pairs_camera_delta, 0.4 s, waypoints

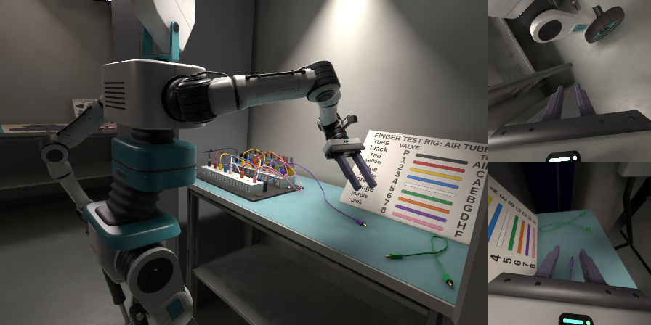R 367 68 878, 28 81 -52, -92 8 -38, 50. L -533 401 1282, 45 82 36, -85 52 -12, 30. Base. Camera 1207, 5 -98 -21

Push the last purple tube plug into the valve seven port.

R: position x=-6 y=+54 z=-18 rotation rx=-7.2 ry=+2.3 rz=+0.1 | L: position x=+0 y=+0 z=+0 | base forward=+0 left=+0 turn_left=+0.0
